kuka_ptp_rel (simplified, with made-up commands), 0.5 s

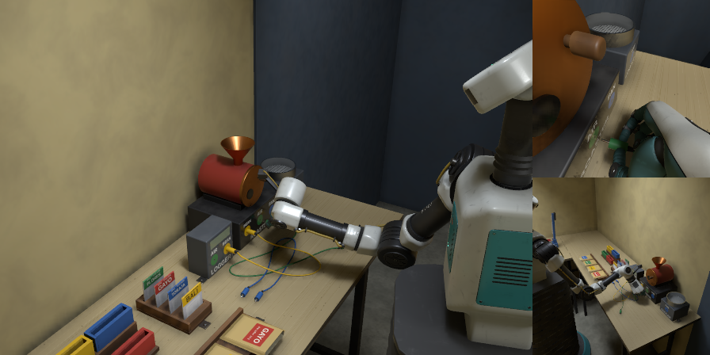R joints 21 21 82 -13 -87 115, 516 -487 861, 49 0 -87, -32 -93 -17, 2, tips 18 34 106, 19 57 108, 7 45 63, -10 43 56, -22 42 51. Torso joints 364. Base. Camera 224 895 1782, 19 -86 -47, -98 -22 0

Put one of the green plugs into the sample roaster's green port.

PTP_REL {A1 2.63, A2 -0.71, A3 -3.58, A4 -0.91, A5 0.51, A6 -0.41}
GRIP(0.0)
